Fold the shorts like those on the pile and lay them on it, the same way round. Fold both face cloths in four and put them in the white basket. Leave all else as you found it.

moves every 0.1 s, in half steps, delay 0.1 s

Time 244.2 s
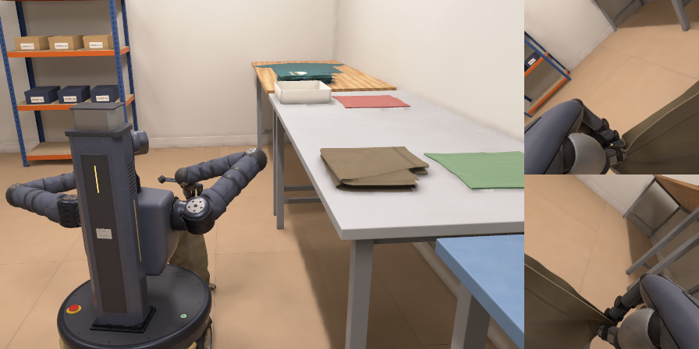C519 R413697733502599517507483598000t517539625i521549625m508550627r488546621l473588610e486632688 L333697738502598518494518402000t520460625i523446626m505452626r487453621l472451609e256664668

B500500554
B500500546
L501500502 B500500537
B500500526
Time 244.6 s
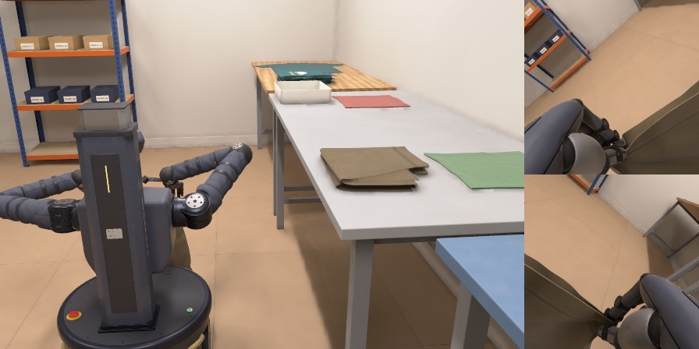C519 R394697736499598517491483598000t517539625i521549625m508550627r488546621l473588610e473632702 L313697728499598518509518402000t519460625i523446626m505452626r487453621l472451609e249664649

R502498499 B500500515
R504498499 L502498499
hold
hold
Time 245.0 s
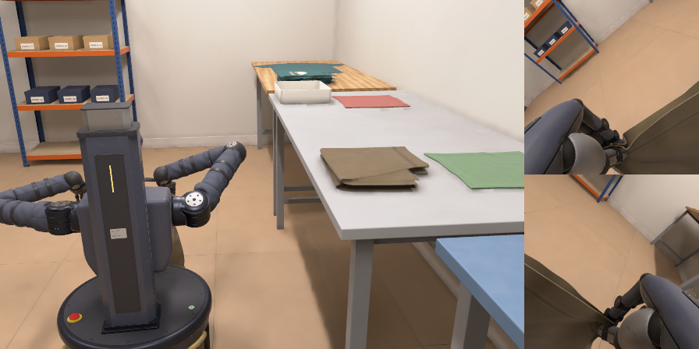C519 R389697736498598517487483598000t517539625i521549625m508550627r488546621l473588610e471632704 L309697726498598518513518402000t519460625i523446626m505452626r487453621l472451609e248664646

hold
hold
R500498500 L500496500
R500492500e500492500 L500492500e500492500
R500484500e500484500 L500484500e500486500
